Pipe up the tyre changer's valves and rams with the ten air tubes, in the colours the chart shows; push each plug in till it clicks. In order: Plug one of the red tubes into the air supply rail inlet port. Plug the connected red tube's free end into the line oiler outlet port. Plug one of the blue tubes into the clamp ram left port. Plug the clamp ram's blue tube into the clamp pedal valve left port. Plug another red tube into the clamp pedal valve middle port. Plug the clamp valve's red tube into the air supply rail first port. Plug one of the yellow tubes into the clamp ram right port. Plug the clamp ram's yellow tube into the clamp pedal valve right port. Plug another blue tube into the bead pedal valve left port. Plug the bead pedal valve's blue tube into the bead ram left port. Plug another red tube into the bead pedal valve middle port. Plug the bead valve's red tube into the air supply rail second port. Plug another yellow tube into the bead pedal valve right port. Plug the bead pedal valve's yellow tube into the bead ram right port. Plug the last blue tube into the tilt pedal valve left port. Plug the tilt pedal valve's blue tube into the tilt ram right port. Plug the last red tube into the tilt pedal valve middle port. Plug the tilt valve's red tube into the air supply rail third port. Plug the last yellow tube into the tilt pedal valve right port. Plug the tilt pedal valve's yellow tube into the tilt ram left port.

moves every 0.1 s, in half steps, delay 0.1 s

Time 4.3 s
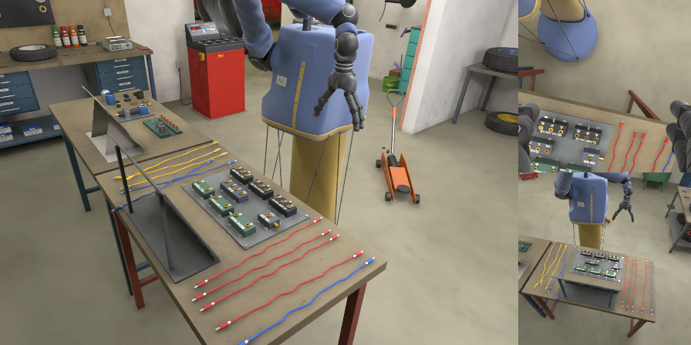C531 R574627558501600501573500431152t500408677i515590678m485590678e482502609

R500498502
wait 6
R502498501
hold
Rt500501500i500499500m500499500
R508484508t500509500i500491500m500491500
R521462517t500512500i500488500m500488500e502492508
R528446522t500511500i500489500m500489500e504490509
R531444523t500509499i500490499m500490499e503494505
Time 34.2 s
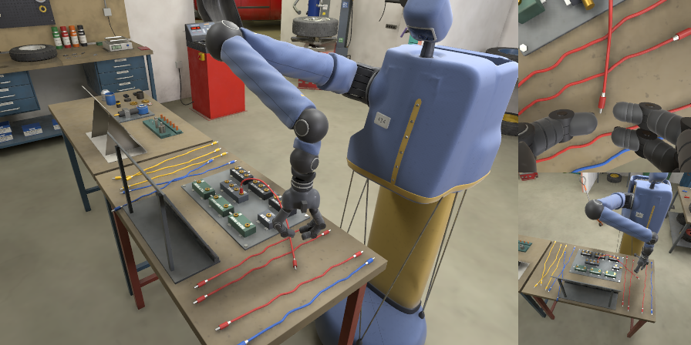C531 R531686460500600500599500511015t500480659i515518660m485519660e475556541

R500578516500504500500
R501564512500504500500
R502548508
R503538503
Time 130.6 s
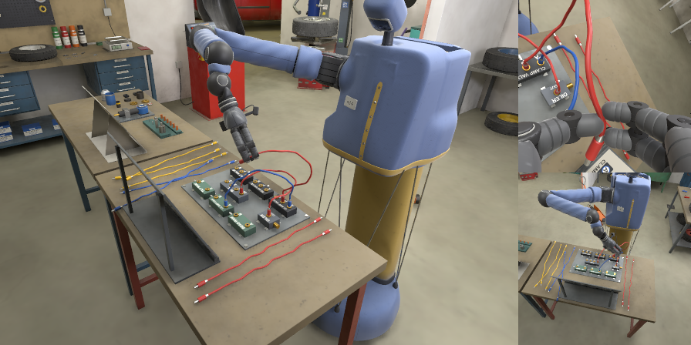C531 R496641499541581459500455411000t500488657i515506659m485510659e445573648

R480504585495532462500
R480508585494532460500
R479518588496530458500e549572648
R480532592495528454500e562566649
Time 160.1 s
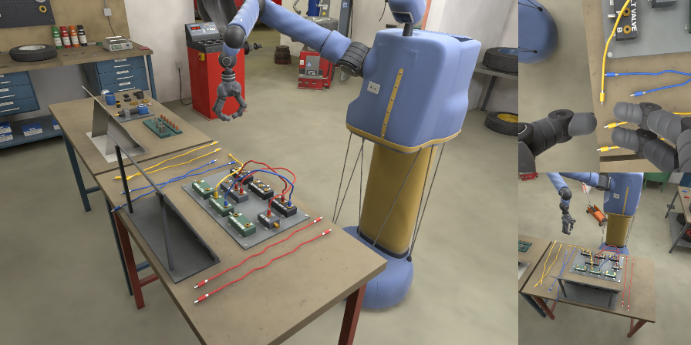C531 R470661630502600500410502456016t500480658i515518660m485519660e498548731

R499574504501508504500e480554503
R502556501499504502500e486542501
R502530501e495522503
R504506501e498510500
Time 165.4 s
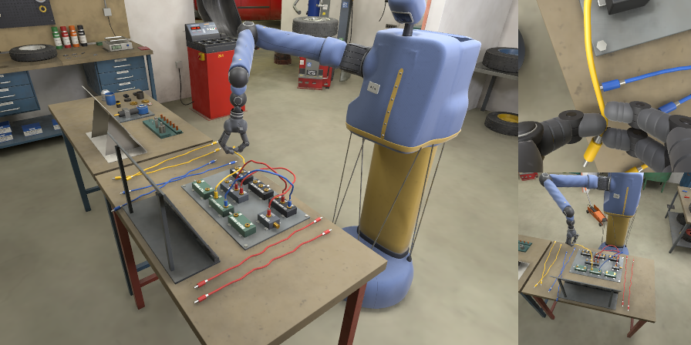C531 R472701629489599494405488471000t500490658i515508660m485508658e490581736

R518438473479500507500e522494548
R524412463469500510500e532498570
R528398456464500513500e537504575
R529390452460500514500e541512581
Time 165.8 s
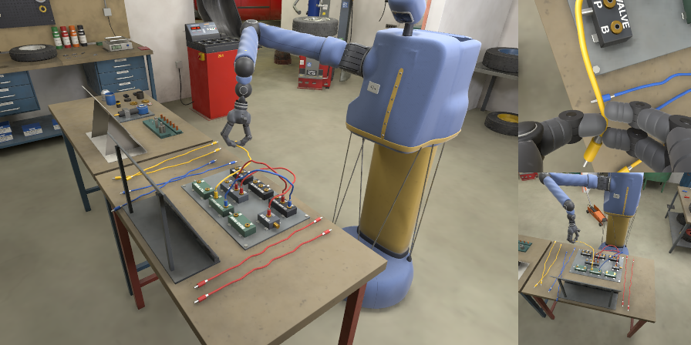C531 R475687622484596478406478474000t500490658i515508660m485508658e494580744

R530390447460498512500e540518577
R532390445460498512500e538516569
R533396442460498512500m500488493e533522560
R537402433459498510500e526520545
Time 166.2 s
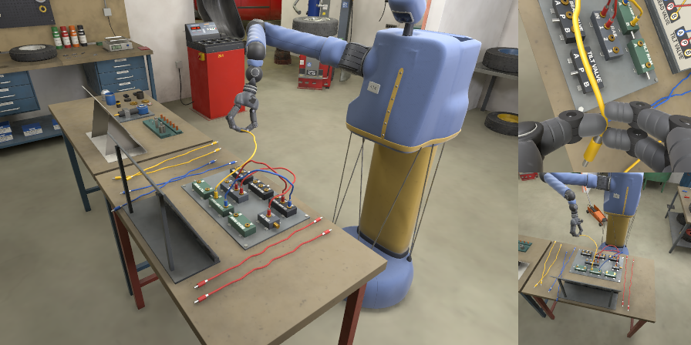C531 R481663610475584451409462482000t500490658i515508660m485508658e501581758

R541412424459498508500e517512529
R546428412460496504500i500481489
R550440401463494501500
R552458394467494500500
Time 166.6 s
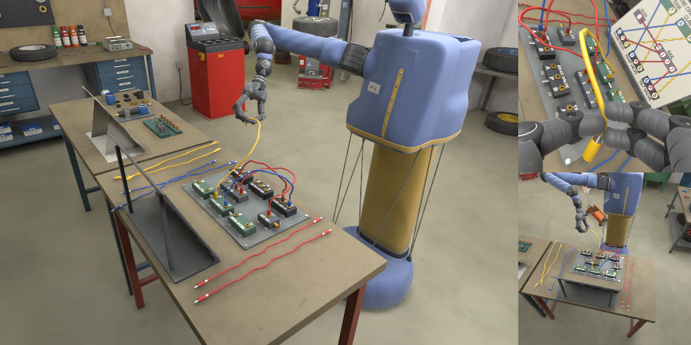C531 R490646592472565430411454493000t500490658i515508660m485508658e503582761

R552474388468494498500e467510451
R554488386472494495500e461510435
R556496385474492494500e459516426
R556504385476492494500e458522414
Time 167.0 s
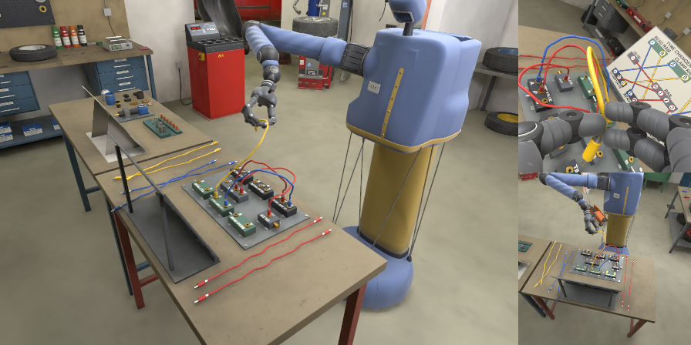C531 R500640568476550417410456499000t500490658i515508660m485508658e495581747

R554506387476492494500e459534411
R556520387475492492500e460554405
R553538392478494493500e462566406
R544566404480494495500e469590411
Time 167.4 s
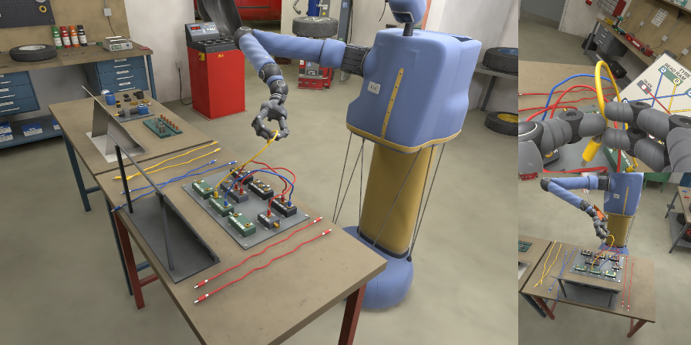C531 R512643544482537409408461502000t500490658i515508660m485508658e486586726

R536590423483494496500
R526610448487496497500e489614447
R515616469491498498500e497600462
R509608485e502584475
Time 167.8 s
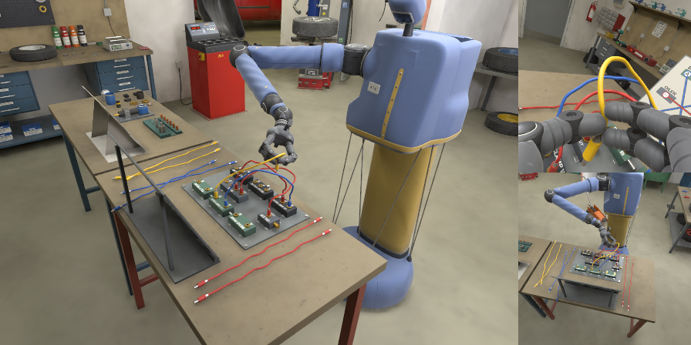C531 R518662530486529405407464502000t500490658i515508660m485508658e481604709

R505592495e505570486
R502572500e505554497
R502552501e505538497
R504526499
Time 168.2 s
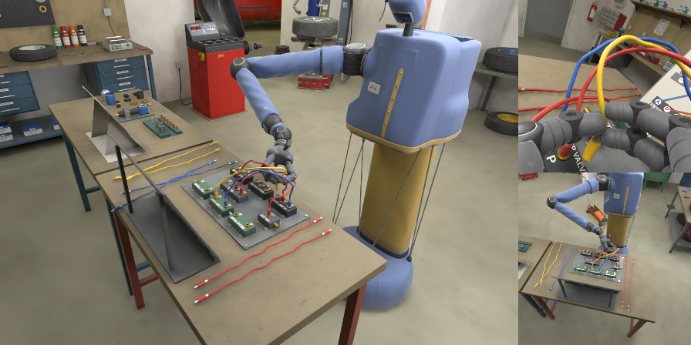C531 R519680529487528405407464503000t500490658i515508660m485508658e481619704

R504508499
hold
hold
hold
R504502507
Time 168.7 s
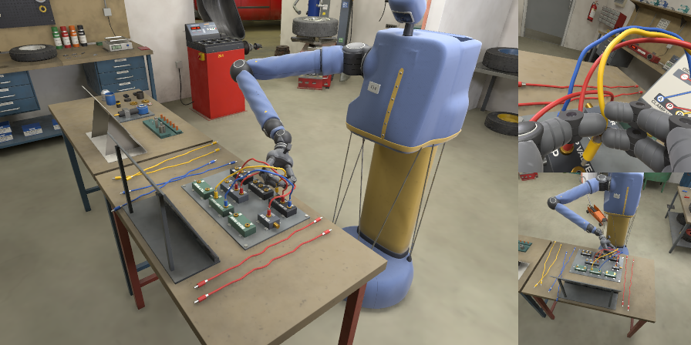C531 R519683529487528405407464503000t500490658i515508660m485508658e482621704

R505506513
R504508509
R502508501
R501504498
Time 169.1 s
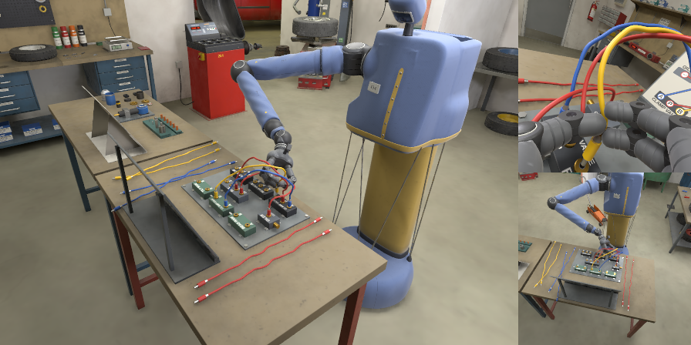C531 R519685531487528405407464503000t500490658i515508660m485508658e482622706

R501500498
hold
hold
R501500498
R499504496
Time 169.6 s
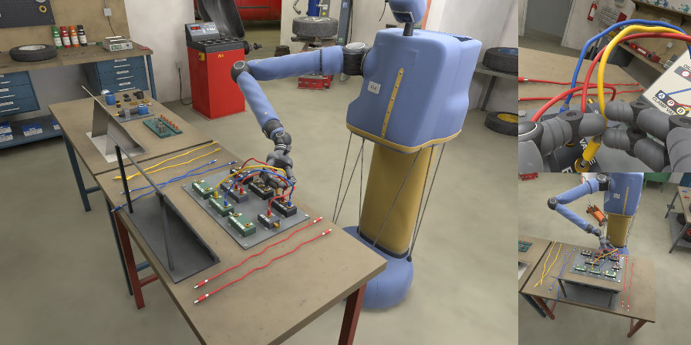C531 R519685530487528405407464503000t500490658i515508660m485508658e482623705

R499504496
R501504496
R501506496
R501508498
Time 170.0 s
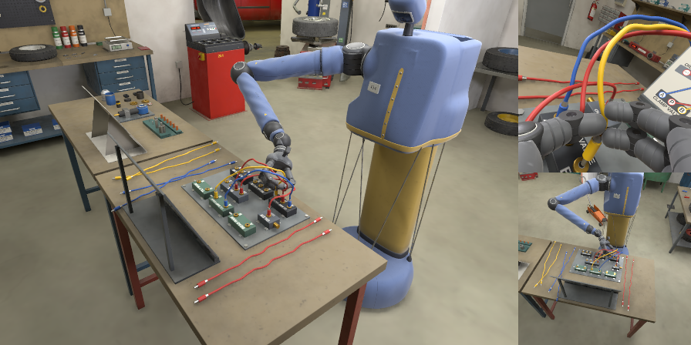C531 R518687530487528405407464503000t500490658i515508660m485508658e482624705

R505504505
R507498513e501498514
R510498522e503496520
R510500524e503496522
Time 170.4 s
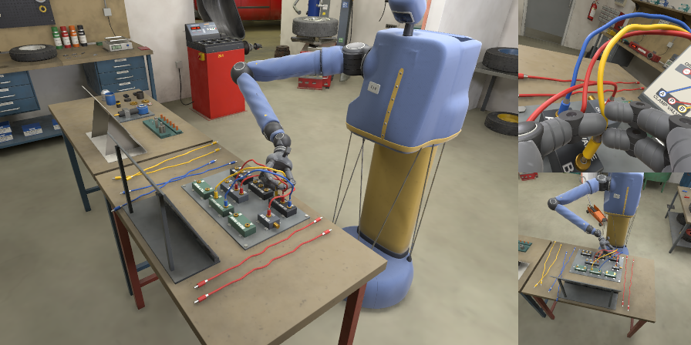C531 R519687531487528405407464503000t500490658i515508660m485508658e482625705

R508502516e504502516
R506504507
R504504501
hold
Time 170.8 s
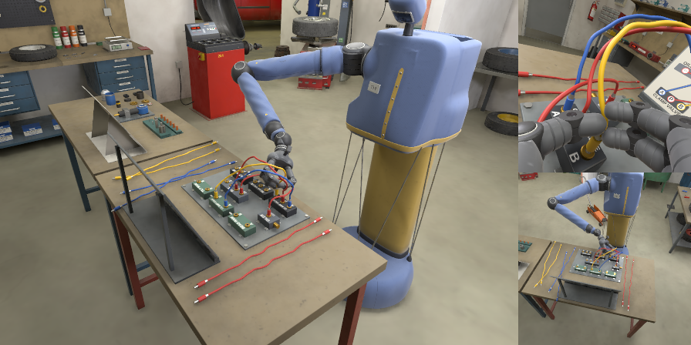C531 R520688534487528405407464503000t500490658i515509660m485508659e483624708

hold
hold
R504510501
R504516501
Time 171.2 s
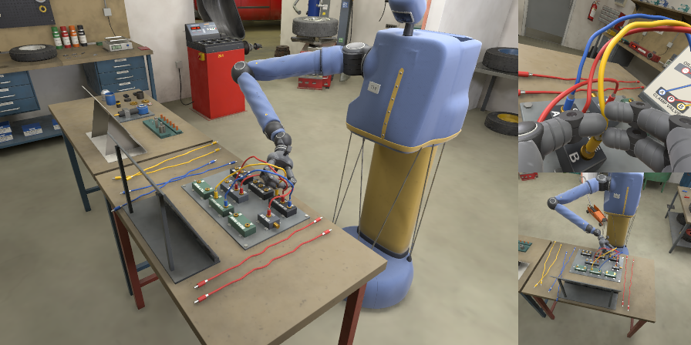C531 R520688534487528405407464503000t500490658i515509660m485508659e483624708

R506520500
R506522500
R504522501
R502524501
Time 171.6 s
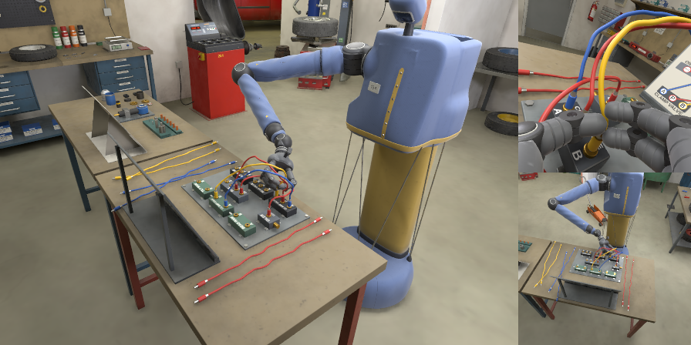C531 R520690534487527405407464503000t500491658i515509660m485509659e483626708

R502524501
hold
hold
hold
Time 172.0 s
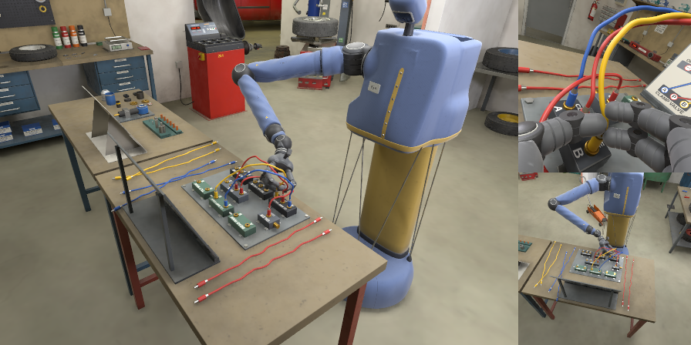C531 R520691534487528405407464503000t500491658i515509660m485509659e483627707

R505510503i500481490
R505508503t500512492i500487493m500492495
R505504503t500499498i500500498m500502499
R505502505t500491501i500508500m500508501
R505498511t500489501i500510500m500509501e501496514
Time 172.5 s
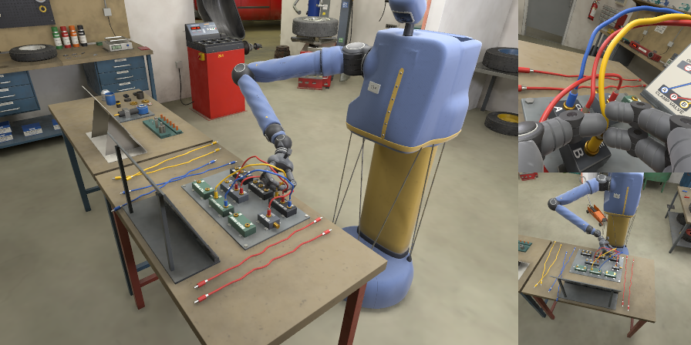C531 R520691534487528405407464502000t500491658i515509660m485510659e483627708

R505492519t500489502i500510501m500508501e503492520
R506484523i500506500e504490524
R508478523t500496500i500502500e503486528
R511466520t500499500i500499500e503482528
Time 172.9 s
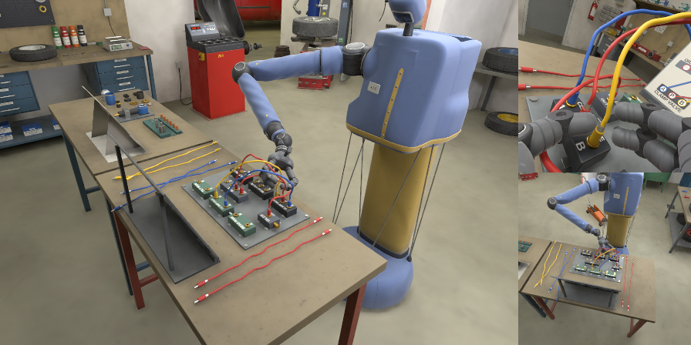C531 R520690536487528405407464503016t500480659i515519660m485519660e484625711

R516458515t500502500i500498500m500499500e501478522
R512470505t500503499i500499499m500499499
R506488500t500506497i500497498m500496498
Rt500508496i500495497m500494497
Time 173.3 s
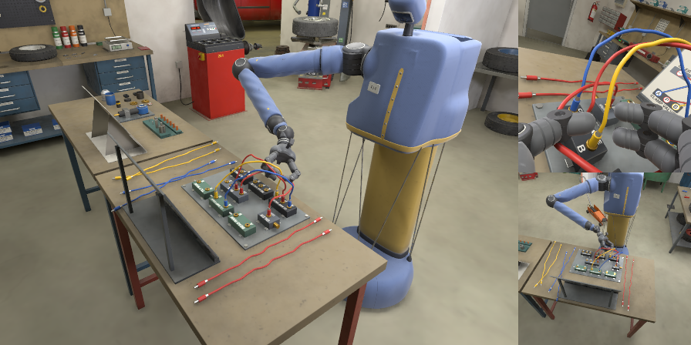C531 R523683540487528405407464503017t500479659i515519660m485520660e484621714

Rt500499500i500501500m500500501
Rt500497502i500501501m500501501
Ri500502502
hold
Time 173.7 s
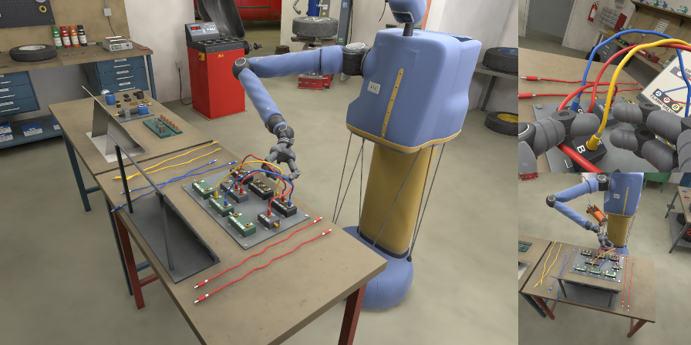C531 R522682540487528405407464503013t500482657i515518659m485517660e484621714

hold
R505476503513496509500e498466507
R506454509527492518500e496442517
R505442511532490523500e497434511
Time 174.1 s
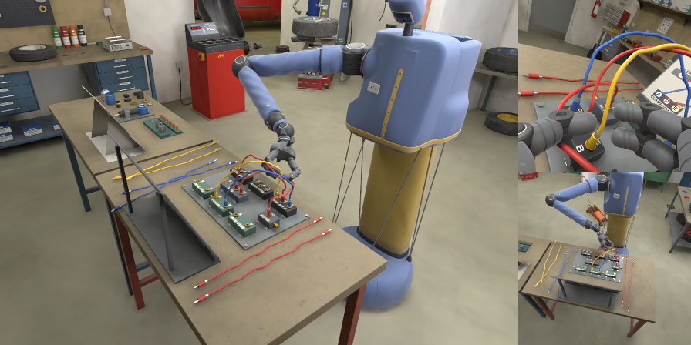C531 R523680541487533406408460499015t500480658i515518660m485518660e483619715

R505444513535488524500e495436497
R504444509537486524500e489434480
R504444507538480528500e487426464
R503444505537476532500
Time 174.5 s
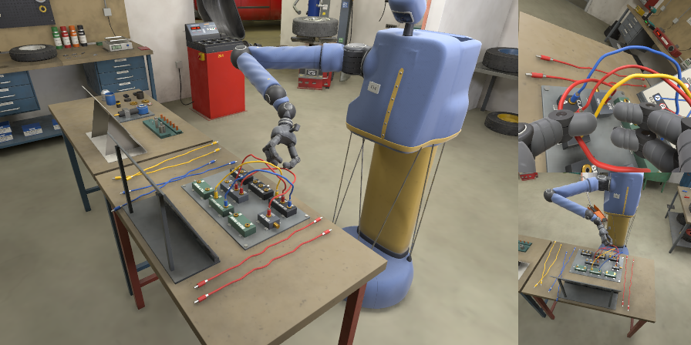C531 R523669543489552415418447478015t500480658i515518660m485518660e482606714

R503442503537472534500
R504436501538466538500
R504434501544456543500e505372431
R504432501545448547500
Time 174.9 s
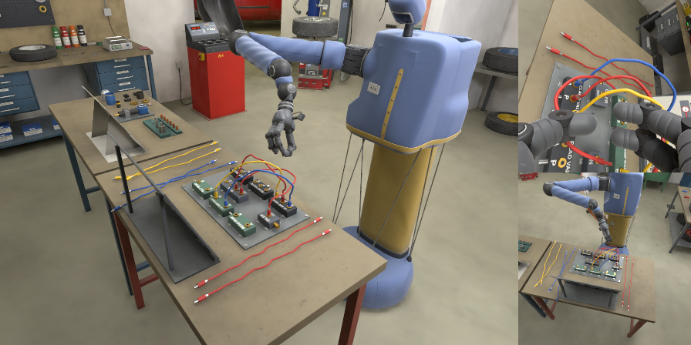C531 R523657545491569429443437447015t500480658i515518660m485518660e481586703

R502432500545440547500
R497442505542434543500
R488446511539430540500e523414461
R480456517534428539500e522426474
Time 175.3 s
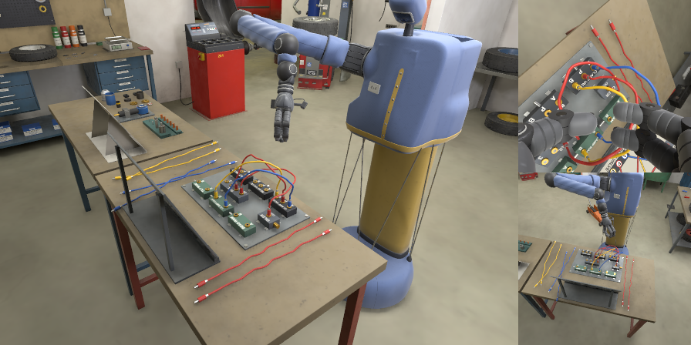C531 R522645547493585448496448415015t500480658i515518660m485518660e484562690

R473464523530424538500e519442487
R468474531527422533500e515460502
R463482534524422529500e511470512
R458488539519424528500e510476516
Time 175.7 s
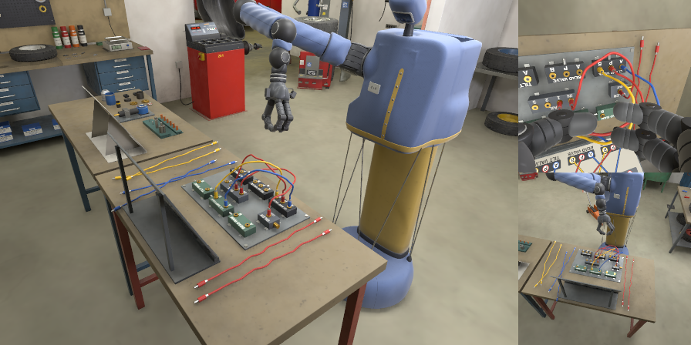C531 R515639553495593463556472422015t500480658i515518660m485518660e489549687

R454492540517426527500e508482523
R451496545516424525500e507488527
R450500548514424523500e507492529
R448502548514424521500e505494538
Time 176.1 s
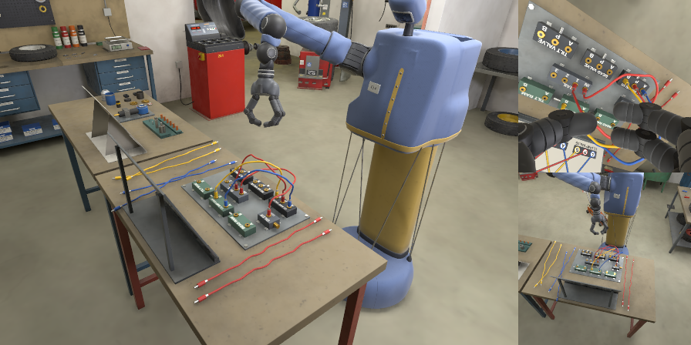C531 R505638561496596471590491457015t500480658i515518660m485518660e491545692

R445504551511424520500e506496533
R445504551511422520500
R445504551511422520500
R447504550513422517500
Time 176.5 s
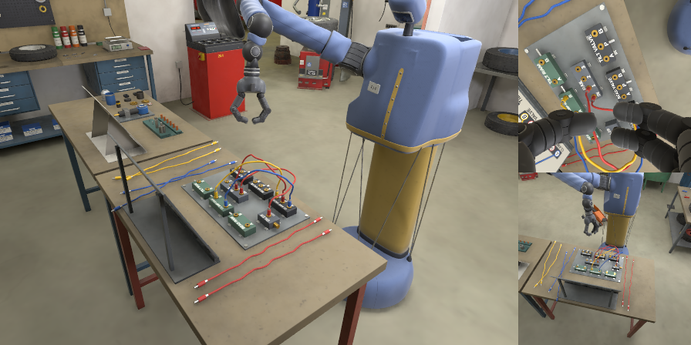C531 R493639572498597477599506513015t500480658i515518660m485518660e492543700

R446504548512424516500e508492523
R446504548510424516500e510490522
R448502548510426514500e511482520
R449502550509426512500e512480516
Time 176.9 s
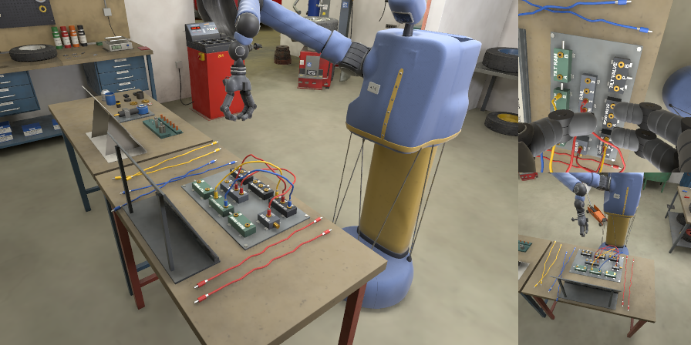C531 R479641585498599483569513571015t500480658i515518660m485518660e494542706

R448502548509424512500e511482512
R448506548509424512500e508490508
R446504548511424510500e506492507
R447508550510424508500e503494503
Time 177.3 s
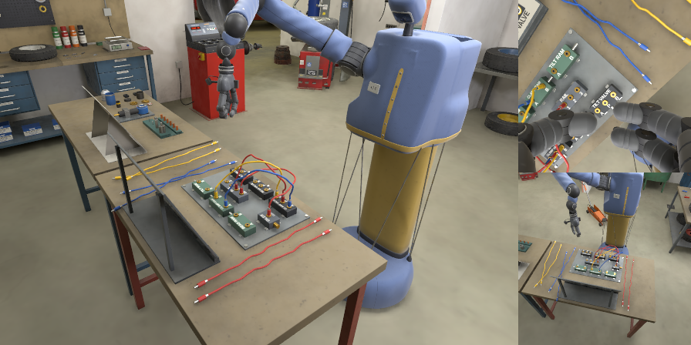C531 R468642594499599488526512596015t500480658i515518660m485518660e496537709

R447514550510422508500e502494501
R445524551510420508500e501498498
R445536551510418506500e498502492
R448552548509424504500e486524495
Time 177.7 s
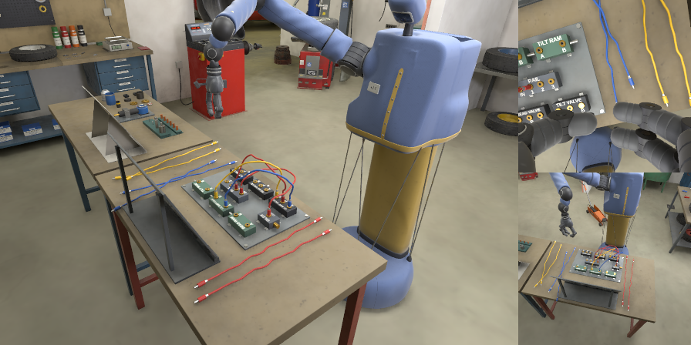C531 R454647607500600495462505592015t500480658i515518660m485518660e497536710

R454568540507434502500e475548498
R465584532505448503500e472554497
R477596522505466503500e470564497
R489594513502480501500e469574500
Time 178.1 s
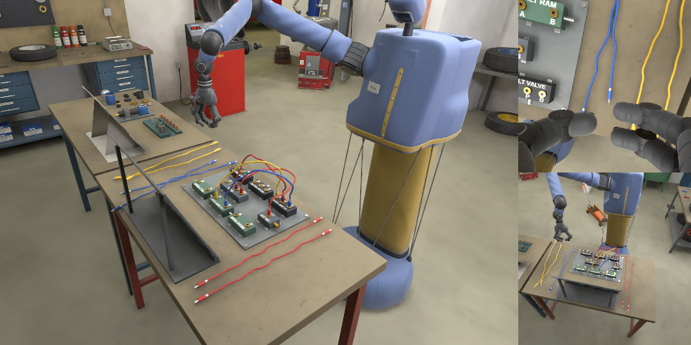C531 R445664616500600499425501566015t500480658i515518660m485518660e494543710

R497578505e475564500
R502552500
R506522499
hold
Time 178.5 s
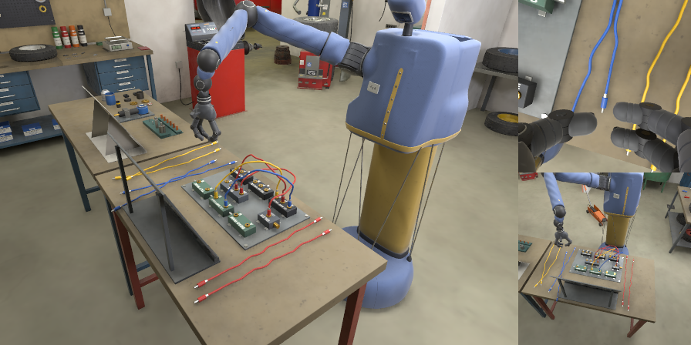C531 R443679617501600500421500562015t500480658i515518660m485518660e489554709

hold
hold
R497530497500504500500
R493564496500510500500e481554488
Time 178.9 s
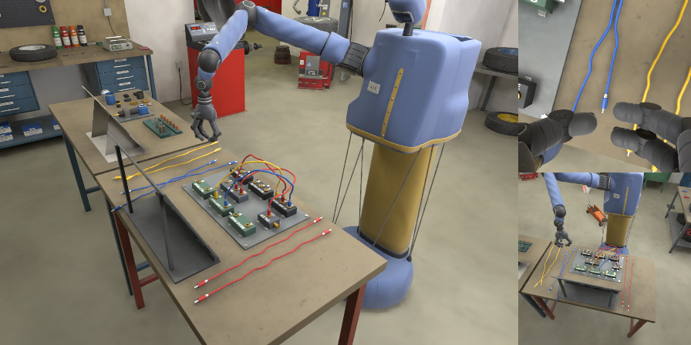C531 R444679617500600500422500562015t500480658i515518660m485518660e489555710

R492584494500512500500e475578492
R491584496500512502500e479568489
R495574497499510502500e484552487
R499562496499508502500e487550491
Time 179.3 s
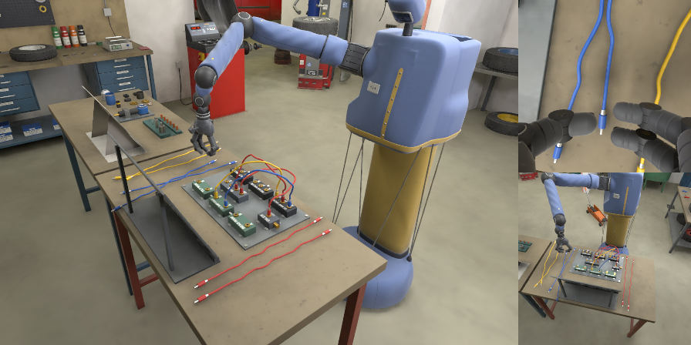C531 R441698616500600501427500569015t500480658i515518660m485518660e485567707

R500548498e488560501
R500538498498502500500
R502530500
R504522499
